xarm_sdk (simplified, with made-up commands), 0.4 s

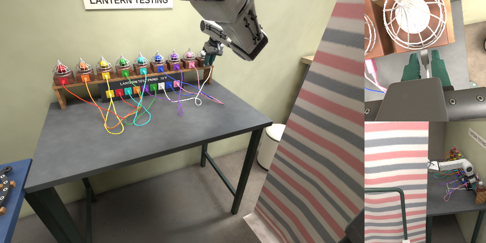R 917 -377 976, 40 0 -92, -1 -100 0, 22. Base. Camera -33 187 1309, 76 -33 -56, -39 -92 1
arm.set_servo_cartesian([917.4, -377.1, 975.6, -180.0, -23.3, -0.3])
arm.set_gripper_position(196)
base.move(0.0, 0.0, 0.0)

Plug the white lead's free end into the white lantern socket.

arm.set_servo_cartesian([896.2, -377.1, 1006.9, -180.0, -23.2, -0.2])
base.move(-0.2, 0.0, 0.0)
